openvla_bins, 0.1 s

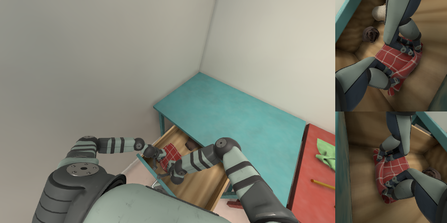R 7 386 743, -21 73 65, 10 -65 75, 0, tips 14 29 105, 22 40 105, 3 43 106, -11 39 103. L -50 334 778, -18 74 65, -83 24 -51, 0, tips 13 -29 105, 14 -41 105, 4 -40 105, -10 -38 102. Base. Head 18 52. Camera 1496, 0 -61 -79

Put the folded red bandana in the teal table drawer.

126 129 126 133 131 126 0 128 128 128 128 128 128 128 128 128 128 128 128 126 129 125 133 132 125 0 128 128 128 128 128 128 128 128 128 128 128 128 128 128 128 128 128
